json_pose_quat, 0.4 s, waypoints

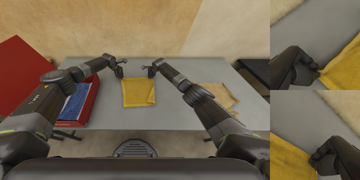R 663 -133 19, -9 -1 -100, 99 12 -9, 0, tips 13 46 123, 22 47 125, 0 55 127, -13 47 122, -27 49 110. L 632 116 42, -28 -16 -95, -96 10 27, 0, tips 15 -43 124, 21 -51 126, 4 -49 126, -13 -47 122, -28 -49 109. Base. Head 0 52. Camera 82 0 600, 60 0 -80, 0 -100 0
{"right": {"position": [0.663, -0.133, 0.019], "rotation": [0.030, -0.661, -0.749, 0.035], "gripper": 0.000, "thumb": [0.013, 0.046, 0.123], "index": [0.022, 0.047, 0.125], "middle": [0.000, 0.055, 0.127], "ring": [-0.013, 0.047, 0.122], "little": [-0.027, 0.049, 0.110]}, "left": {"position": [0.632, 0.116, 0.042], "rotation": [0.160, 0.669, -0.725, -0.039], "gripper": 0.000, "thumb": [0.015, -0.043, 0.124], "index": [0.021, -0.051, 0.126], "middle": [0.004, -0.049, 0.126], "ring": [-0.013, -0.047, 0.122], "little": [-0.028, -0.049, 0.109]}, "base": [0.000, 0.000, 0.000], "head": [0.001, 0.900]}

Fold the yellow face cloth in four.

{"right": {"position": [0.663, -0.133, 0.023], "rotation": [0.034, -0.662, -0.748, 0.037], "thumb": [0.021, 0.081, 0.100], "index": [0.018, 0.027, 0.113], "middle": [0.004, 0.040, 0.119], "little": [-0.027, 0.050, 0.110]}, "left": {"rotation": [0.155, 0.671, -0.725, -0.034], "thumb": [0.021, -0.082, 0.100], "index": [0.018, -0.027, 0.113], "middle": [0.005, -0.037, 0.118]}, "head": [0.001, 0.898]}
